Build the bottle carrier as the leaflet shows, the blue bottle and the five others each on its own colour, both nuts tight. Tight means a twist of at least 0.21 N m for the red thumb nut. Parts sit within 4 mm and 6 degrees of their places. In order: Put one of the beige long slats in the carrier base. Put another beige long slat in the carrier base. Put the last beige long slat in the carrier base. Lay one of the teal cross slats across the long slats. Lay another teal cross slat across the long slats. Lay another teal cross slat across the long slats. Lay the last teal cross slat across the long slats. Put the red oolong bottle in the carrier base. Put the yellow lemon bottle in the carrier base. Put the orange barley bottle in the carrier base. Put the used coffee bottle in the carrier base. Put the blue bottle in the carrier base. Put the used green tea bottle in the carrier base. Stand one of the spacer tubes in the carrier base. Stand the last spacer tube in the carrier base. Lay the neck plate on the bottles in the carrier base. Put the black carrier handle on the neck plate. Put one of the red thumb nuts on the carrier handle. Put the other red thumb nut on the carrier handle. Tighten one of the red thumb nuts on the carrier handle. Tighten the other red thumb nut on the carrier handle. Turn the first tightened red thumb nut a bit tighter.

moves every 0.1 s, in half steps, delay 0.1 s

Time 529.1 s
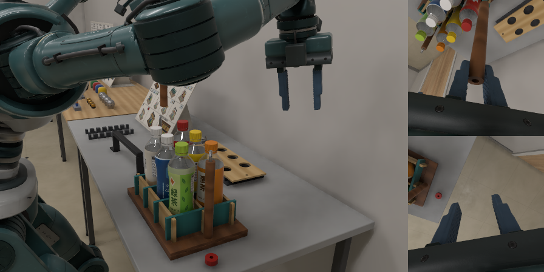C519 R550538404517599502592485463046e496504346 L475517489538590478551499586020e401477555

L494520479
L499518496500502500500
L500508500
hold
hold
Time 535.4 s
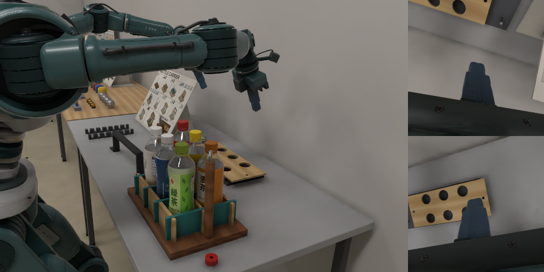C519 R545564499530591528547512412000e508512411 L507563576542591508455513589000e410502563

Re497476505
R500500502e493460507 Le500494498
Re491456508
Re489456508
Re488458510
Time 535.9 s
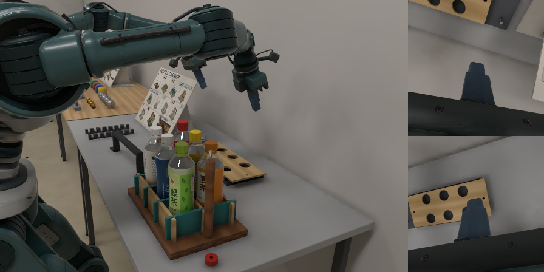C519 R545565499530591528547512412000e507503413 L507563576542591508456513589000e410501562

R500498500e486458513
Re488466510
hold
hold
hold
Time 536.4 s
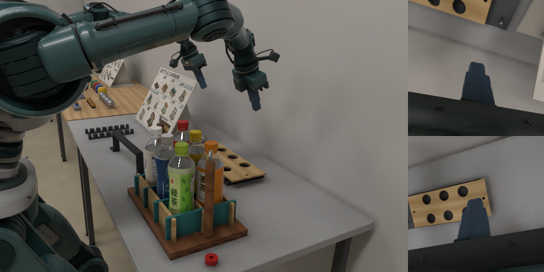C519 R545564499530591528547512412000e504497415 L507563576542591508456513589000e410501562

R502514498 L500512500
R501532496 L500530502
R503564495 L499562504
R504590497 L499590504
R502612498 L497612505
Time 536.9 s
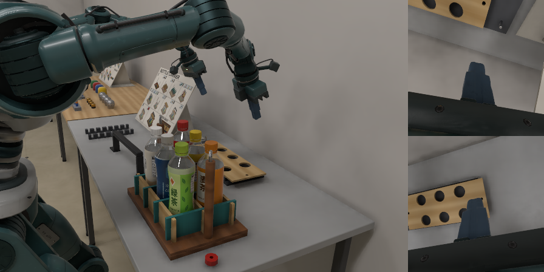C519 R545576498529591528547512412000e506503416 L507575577542591508455513589000e411506563

R503620495 L498622502
R503624493 L499624504
R503624495 L497622505e527560489
R502614498 L496612503
R501598496 L498596502
